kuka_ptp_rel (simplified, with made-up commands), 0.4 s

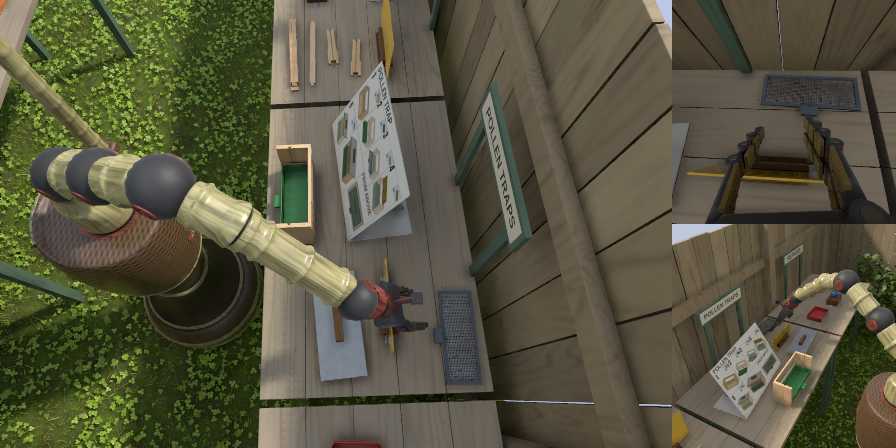R joints 24 57 -6 76 36 29 122, 862 -281 945, 53 8 -85, 11 -99 -3, 64. Torso joints 245. Base. Camera 706 -480 1990, -4 39 -92, 100 0 -4

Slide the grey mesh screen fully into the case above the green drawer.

PTP_REL {A1 0.78, A2 11.32, A3 -2.46, A4 -15.34, A5 -10.21, A6 4.30, A7 13.55}
